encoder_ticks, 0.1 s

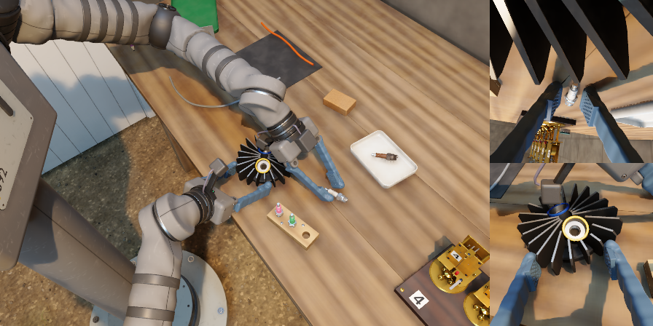R joints 33 29 -74 120 26 -62 -124, 443 84 28, 54 62 -57, 75 -66 0, 79. L joints 47 33 -65 97 -149 57 -2, 619 41 19, 49 -49 -72, 70 71 0, 24. Camera 498 -369 768, -7 56 -83, 99 -6 -12
2426,2380,1205,3419,2338,1342,637,79,2580,2428,1309,3150,348,2699,2029,24

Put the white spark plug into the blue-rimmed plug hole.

2426,2380,1204,3419,2339,1343,637,70,2577,2427,1309,3146,347,2694,2029,14
